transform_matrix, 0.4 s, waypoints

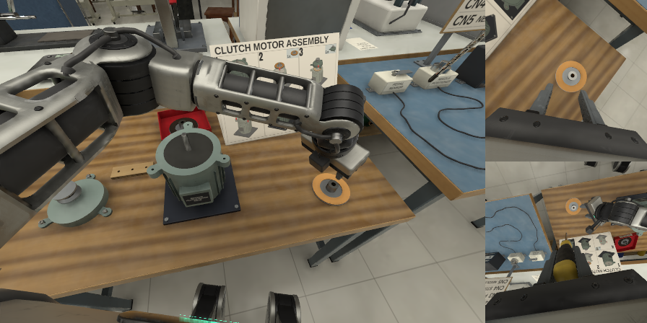R 394 -259 473, 29 3 -96, -36 93 -8, 29. L 410 -162 131, 30 -31 -90, -72 -69 0, 50. Base. Head 6 51. Camera 116 8 485, 63 7 -78, 11 -99 0
right matrix: -0.884 -0.364 0.293 0.394 -0.373 0.928 0.027 -0.259 -0.282 -0.085 -0.956 0.473; gripper: 0.029
left matrix: 0.628 -0.720 0.296 0.410 -0.651 -0.694 -0.306 -0.162 0.426 0.000 -0.905 0.131; gripper: 0.050
base: 0.000 0.000 0.000
head: 0.107 0.889

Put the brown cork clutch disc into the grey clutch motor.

right matrix: -0.885 -0.363 0.293 0.393 -0.371 0.928 0.027 -0.259 -0.282 -0.085 -0.956 0.474; gripper: 0.000
left matrix: 0.588 -0.757 0.285 0.412 -0.683 -0.653 -0.327 -0.193 0.433 -0.003 -0.901 0.077
